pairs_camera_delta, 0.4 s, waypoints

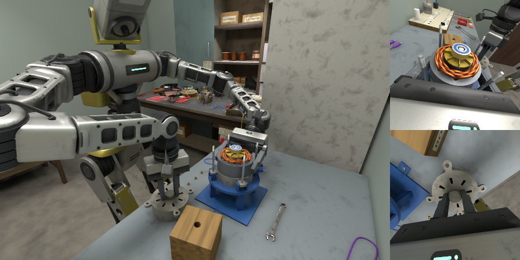R -73 180 542, 2 92 39, -92 17 -36, 29. L 118 94 557, -55 62 -56, -80 -22 56, 102. Base. Camera 426, -2 -92 -39

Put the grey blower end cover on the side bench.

R: position x=+0 y=+0 z=-1 grip=+13 | L: position x=+0 y=+5 z=+2 rotation rx=+0.2 ry=+0.0 rz=-0.1 grip=-10 | base forward=+0 left=+0 turn_left=+0.0
